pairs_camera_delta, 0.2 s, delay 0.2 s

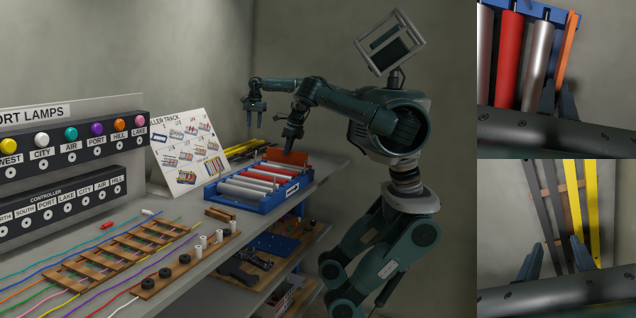R 77 -170 2101, -3 96 27, -86 -16 48, 44. L 205 -27 1773, -21 91 36, 50 -21 84, 7. Base. Camera 1365, 4 -96 -27

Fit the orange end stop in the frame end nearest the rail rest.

R: position x=+0 y=+0 z=+0 | L: position x=+0 y=+10 z=+3 grip=-7 | base forward=+0 left=+0 turn_left=+0.0
